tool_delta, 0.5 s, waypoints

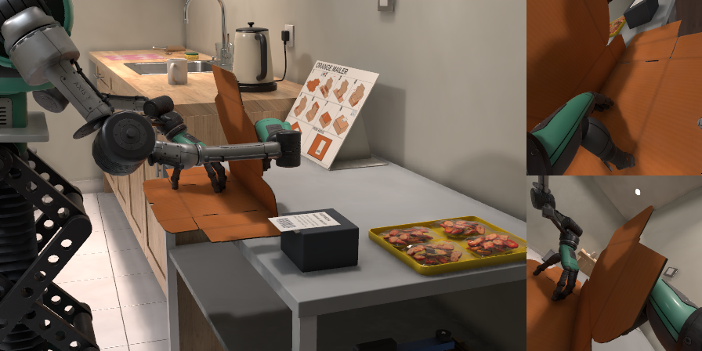R -2 349 1490, -10 67 73, -17 -74 65, 60, tips 16 9 124, 21 84 125, 4 84 125, -12 85 122, -27 87 109. L -167 463 1600, 2 100 -5, -94 3 35, 96, tips 18 11 122, 21 -105 124, 4 -105 125, -13 -107 122, -28 -104 102. Base. Camera 1249, 0 26 96, 100 0 0

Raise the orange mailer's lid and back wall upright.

R421469500497477531501t501500500i500500500m500500500r500500500l500500500 L496504512497501499490t495497501i500500500m497502502 B500500500
